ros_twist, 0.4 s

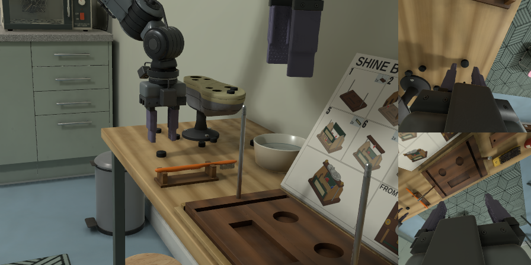R 299 -179 292, 0 0 -100, 0 -100 0, 94. L 153 288 51, 0 0 -100, -95 -32 0, 38. Base. Camera 137 -757 367, 9 96 -28, 100 -8 4

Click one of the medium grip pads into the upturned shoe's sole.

right_twist: {linear: {x: 0.000, y: 0.000, z: 0.000}, angular: {x: 0.00, y: 0.00, z: 0.00}}
right_gripper: {position: 0.094}
left_twist: {linear: {x: 0.000, y: 0.000, z: -0.015}, angular: {x: 0.00, y: 0.00, z: 0.00}}
left_gripper: {position: 0.038}
cmd_vel: {linear: {x: 0.000, y: 0.000}, angular: {z: 0.000}}
